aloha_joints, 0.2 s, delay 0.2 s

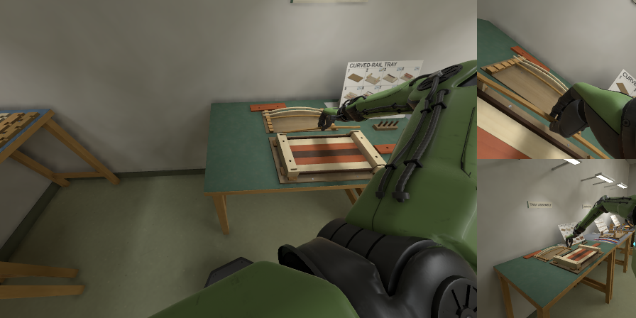R joints -57 116 66 7 130, 515 -638 96, 8 -7 -99, 94 -34 10, 3, tips 15 38 124, 24 56 126, 6 56 126, -10 38 58. Torso joints 714. Base. Head -23 52. Camera 120 -30 603, 57 -24 -78, -39 -92 0
[-0.992, 2.019, 1.152, 0.130, 2.274, 0.03, 0.015, 0.038, 0.124, 0.024, 0.056, 0.126, 0.006, 0.056, 0.126, -0.010, 0.038, 0.058, 0.714, 0.000, 0.000, 0.000, -0.399, 0.899]

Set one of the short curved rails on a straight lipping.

[-0.990, 2.019, 1.147, 0.137, 2.273, 0.00, 0.017, 0.052, 0.119, 0.022, 0.048, 0.123, 0.006, 0.049, 0.122, -0.010, 0.038, 0.058, 0.702, 0.000, 0.000, 0.000, -0.399, 0.899]
